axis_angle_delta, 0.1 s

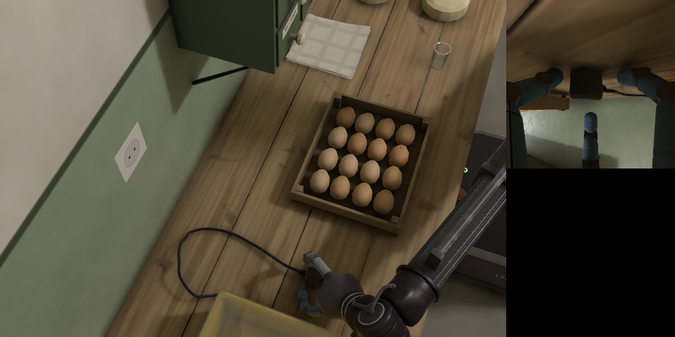R 497 717 32, 57 -44 -69, 80 47 36, 67, tips 0 -42 146, 36 21 147, -35 21 147. Camera 406 1142 1139, 24 -47 -85, -92 -38 -4

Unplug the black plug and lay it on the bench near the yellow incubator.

position: -0.2 0.0 0.9; rotation: -0.32 -0.68 0.66 4.2; gripper: 7.4; thumb: 0.0 -0.3 0.0; index: 0.3 0.2 0.0; middle: -0.3 0.2 0.0
